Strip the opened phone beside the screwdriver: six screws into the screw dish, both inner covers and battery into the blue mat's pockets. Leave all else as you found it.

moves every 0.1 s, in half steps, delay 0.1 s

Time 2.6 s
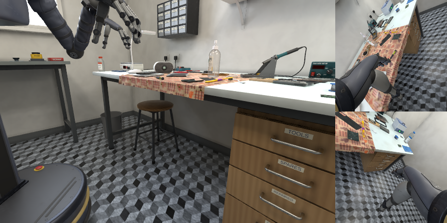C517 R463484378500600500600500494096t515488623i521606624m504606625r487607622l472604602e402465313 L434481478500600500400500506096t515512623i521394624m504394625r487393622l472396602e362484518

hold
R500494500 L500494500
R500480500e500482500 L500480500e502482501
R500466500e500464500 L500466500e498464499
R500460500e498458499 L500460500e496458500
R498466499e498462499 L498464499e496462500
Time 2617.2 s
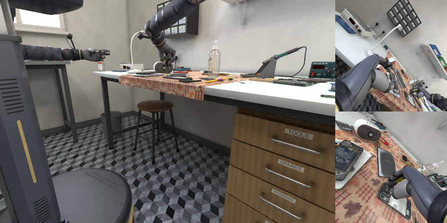C517 R497508497507599512560486579004t515538624i524557625m506557625r490542557l478541552e522443405 L403486529597500475475500403035t515478624i524428625m506428625r490460566l478461559e312483448

R500498500
R500494500t501510496i498493497m500496498
Rt501508497i498494498m500497498
hold
Rt501510497i498493497m500496498
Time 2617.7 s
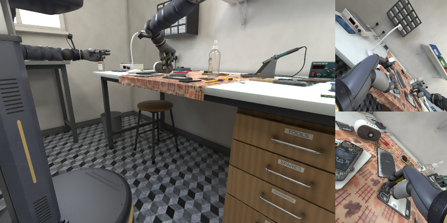C517 R497507497507599512560487579004t515538624i524558625m506557625r490543556l478542551e522443405 L403486529597500475475500403035t515478624i524428625m506428625r490460566l478461559e312483448

Rt501513496i498491497m500495498
R500504500t501514496i498490497m500494498
R500506500t502514495
R500504500t501513496i498491497
Rt501509497i498493497m500496498
Rt501506498i499495498m500498499
Rt501505498i499496498
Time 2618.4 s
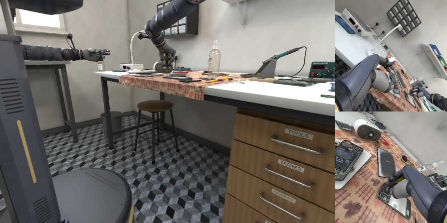C517 R497508497507599512560486579003t515538624i524557626m506557625r490543556l478542551e522443405 L403486529597500475475500403035t515478624i524428625m506428625r490460566l478461559e312483448

Rt501504499i499497499m500499500r500500501l501499501
Rt501504499r500499502l501499502
Rt501505499i499496499m500498499
Ri499495498
Rt500506498
R500502500
Rt500505498i499496499
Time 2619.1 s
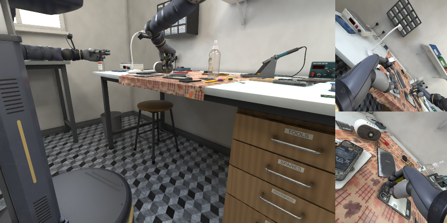C517 R497508497507599512560486579004t515538625i524558625m506557625r490542558l478541553e522443405 L403486529597500475475500403035t515478624i524428625m506428625r490460566l478461559e312483448

Ri499495499
Rt501508497i498494498m500497498
Rt501510497i498493497m500496498r500501499l500500499
R500498500r500501498l500501499
R500494500t501512496i498492497m500495498
Rt501513495i498491497m500494497l500501499
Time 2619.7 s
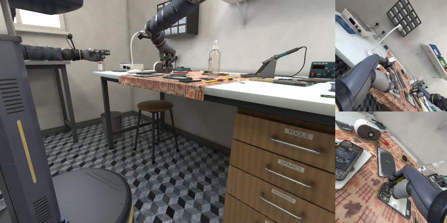C517 R497508497507599512560487579003t515539624i524557625m506557625r490542557l478541552e522443405 L403486529597500475475500403035t515478624i524428625m506428625r490460566l478461559e312483448

hold
Rt501512496
Ri498492497m500495498
R501502498
R501506498
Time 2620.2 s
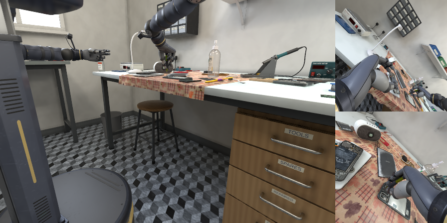C517 R497507497507599512560487579003t515539624i524557625m506556625r490543556l478542551e522443405 L403486529597500475475500403035t515478624i524428625m506428625r490460566l478461559e312483448

R500506500
Rt501510497i498493498r500501499
Rm500496498
Rt501506498i499495498m500498499
hold
hold
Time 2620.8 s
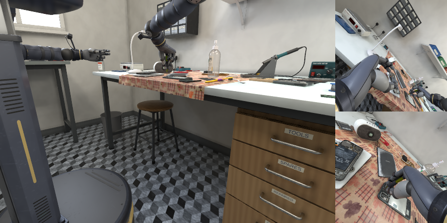C517 R497508497507599512560486579003t515538624i524557626m506557625r490543556l478542551e522443405 L403486529597500475475500403035t515478624i524428625m506428625r490460566l478461559e312483448

Rt501508498i498494498m500497499
Rt501511497i498493498m500495498
Rt502512496i498492497
Rt502511496
Rt501508497i498494497m500496498
Rt501507498i498495498m500497499
hold
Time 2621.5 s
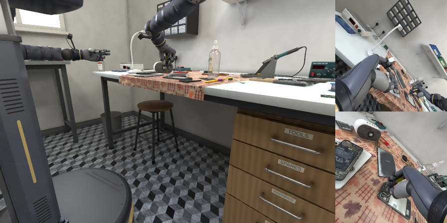C517 R497508497507599512560486579003t515539624i524557625m506557625r490543556l478542551e522443405 L403486529597500475475500403035t515478624i524428625m506428625r490460566l478461559e312483448

R500498500t502511497i498492498m500495498
R500494500
Rt501508497i499493498m500496498
Rt500505498i499495498m500498499
Rt500504499i499496499r500499501l501499501
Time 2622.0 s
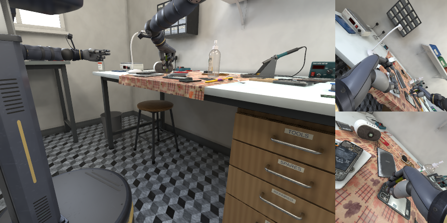C517 R497507497507599512560487579003t515539624i524557626m506557625r490543556l478542551e522443405 L403486529597500475475500403035t515478624i524428625m506428625r490460566l478461559e312483448

R500500500t500503499i499497499m500499499r500499503l501499502
R500504500t501504499r500498503l501499503
R500506500r500499503
R498504499
hold
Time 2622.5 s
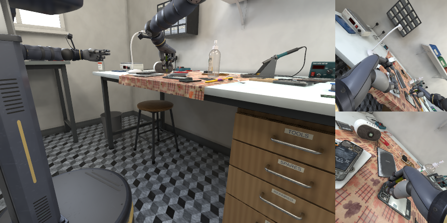C517 R497508497507599512560486579004t515538625i524557626m506557625r490542559l479541554e522443405 L403486529597500475475500403035t515478624i524428625m506428625r490460566l478461559e312483448

Rt501505498
R500502500i498496498r500500499
Rt501506498i498495498m500497499l500500499
Rt501509498i498494498m500496499r500501498
Rt501513496i498491497m500494498r500501498l500500498
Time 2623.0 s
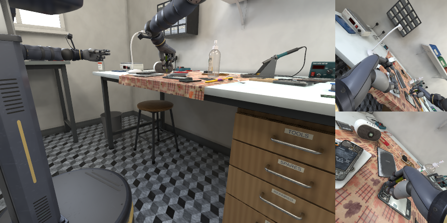C517 R497508497507599512560486579004t515538624i524558625m506557625r490542559l478541554e522443405 L403486529597500475475500403035t515478624i524428625m506428625r490460566l478461559e312483448

Rt501515494i498490496m500493497r500501498l500501498
Rt501513495i498491497m500494497r500501498
Rt501510497i498493498m500496498
Rt501507498i499495498m500497499
Ri499494498
Rl500500499
hold
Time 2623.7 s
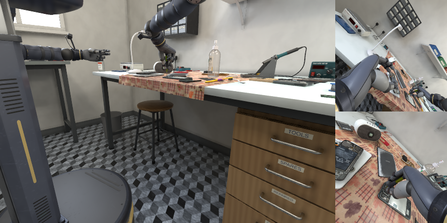C517 R497508497507599512560486579004t515539624i524558625m506557625r490543556l478542551e522443405 L403486529597500475475500403035t515478624i524428625m506428625r490460566l478461559e312483448

Rt500507498i498495498
R500500500t500506498
R500496500l501500501
R500494500t501505499m500498499
Rr500499501
Rl500499501
Ri499496499r500499501
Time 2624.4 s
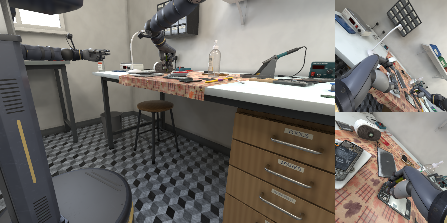C517 R497507497507599512560487579004t515538625i524558625m506557625r490543557l478542551e522443405 L403486529597500475475500403035t515478624i524428625m506428625r490460566l478461559e312483448

R502502501t500504498r500500501l500499501
R502506501t500504499i499497499m500499499r500500502l501500502e501496506
R500506500r500499502l501500502
Rt500505499i499496499
Rt500506498i499495498m500498499
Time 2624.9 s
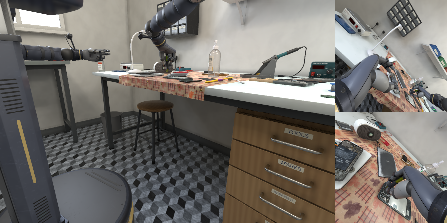C517 R497508497507599512560486579005t515538625i524558626m506557625r490542559l479541554e522442406 L403486529597500475475500403035t515478624i524428625m506428625r490460566l478461559e312483448

Rr499500499
Rt501504498i499496498
Rt501505498
Rt501508498i499494499m500496499r500501499l500500499
Rt501511497i498493498m500495498r500501498l500501498
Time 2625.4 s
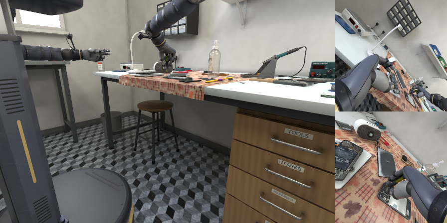C517 R497508497507599512560486579004t515538624i524558625m506557625r490541559l479541554e522442406 L403486529597500475475500403035t515478624i524428625m506428625r490460566l478461559e312483448

Ri498492498
Rt501511496i498493497r500501498l500501498
Rt501509497i499494498m500496498
hold
Rt501508498m500497499
Rt500507498i498495498r500500499
R500504500
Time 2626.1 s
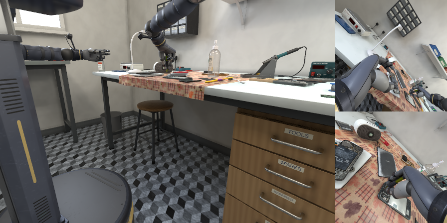C517 R497508497507599512560486579003t515538624i525557626m506557625r490543556l478542551e522442406 L403486529597500475475500403035t515478624i524428625m506428625r490460566l478461559e312483448

R500506500t500505498i499496498m500498499
Rr500500501l501499501
hold
Rt501509497i498494498m500496498
Rt501514495i498492497m500494497
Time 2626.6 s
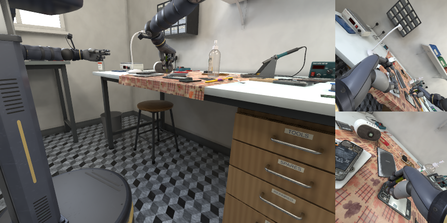C517 R497508497507599512560486579004t515538624i525557625m506557625r490543557l478541552e522442406 L403486529597500475475500403035t515478624i524428625m506428625r490460566l478461559e312483448

Rt502516495i498491497m499493497l500501500
Rr500500499l500501499
hold
Rt501513495m500495498
Rt501511496i498493498m501496498
